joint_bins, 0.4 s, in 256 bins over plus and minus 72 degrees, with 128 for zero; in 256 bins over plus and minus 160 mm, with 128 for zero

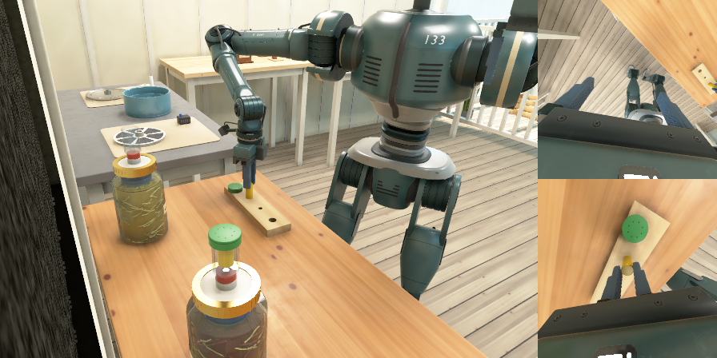R joints 85 82 -117 133 -114 67 134, 280 -317 72, 1 0 -100, -98 -20 -1, 21. L joints -12 131 42 114 -44 92 -135, 331 253 437, 0 0 -100, 0 -100 0, 110. Torso joints 439. Base. Camera 1072 226 568, -76 -46 -45, -53 85 2

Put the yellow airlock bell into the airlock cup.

131 131 132 131 133 133 126 33 128 128 128 128 128 128 128 255 128 128 128 128
